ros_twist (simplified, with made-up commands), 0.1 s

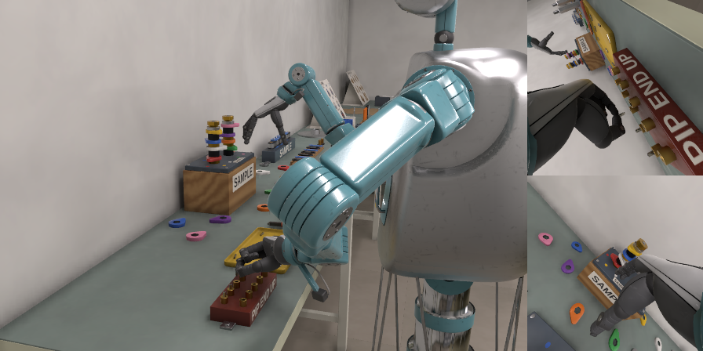R 541 -360 220, 0 0 -100, 99 17 0, 96, tips 15 -12 123, 21 106 124, 4 106 125. L 410 223 70, 86 34 -39, -37 93 0, 0, tips 18 -37 106, 19 -53 108, 6 -44 68. Base. Camera 30 1143 517, 32 -92 -25, -94 -33 0

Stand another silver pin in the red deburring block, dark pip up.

right_twist: {linear: {x: 0.000, y: 0.000, z: 0.000}, angular: {x: 0.00, y: 0.00, z: 0.00}}
right_gripper: {position: 0.096}
right_thumb: {thumb_x: 0.000, thumb_y: 0.000, thumb_z: 0.000}
right_index: {index_x: 0.000, index_y: 0.000, index_z: 0.000}
right_middle: {middle_x: 0.000, middle_y: 0.000, middle_z: 0.000}
left_twist: {linear: {x: -0.003, y: 0.001, z: -0.005}, angular: {x: 0.00, y: 0.00, z: 0.00}}
left_gripper: {position: 0.000}
left_thumb: {thumb_x: 0.000, thumb_y: 0.000, thumb_z: 0.000}
left_index: {index_x: 0.000, index_y: 0.000, index_z: 0.000}
left_middle: {middle_x: 0.000, middle_y: 0.000, middle_z: 0.000}
cmd_vel: {linear: {x: 0.000, y: 0.000}, angular: {z: 0.00}}
